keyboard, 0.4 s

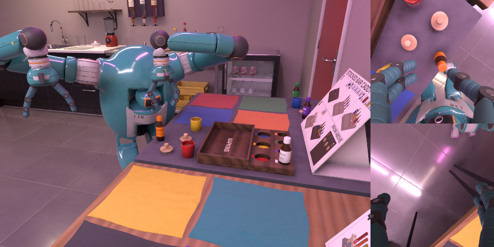R -471 293 856, 0 100 0, 93 0 37, 126, tips 0 -75 146, 12 74 147, -12 74 147. L -89 319 986, 2 100 -2, -97 1 -23, 46, tips 0 32 146, 12 -31 147, -12 -31 147. Base. Camera 485, -1 38 92, 100 2 0

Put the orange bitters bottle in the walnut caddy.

L> a18 f32 w11 e1 j1 x1
